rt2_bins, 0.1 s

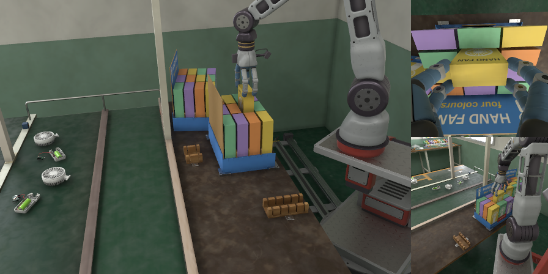R 436 -403 273, 0 0 -100, 59 81 0, 81, tips 18 -49 147, 18 48 147, -18 48 147, -18 -49 146. Base. Camera 1546 492 834, -62 -63 -47, -70 72 -4

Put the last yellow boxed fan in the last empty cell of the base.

0 128 128 124 128 128 128 122 128 128 128 128 128 128 128 128 128 128 128 128 128 128 128
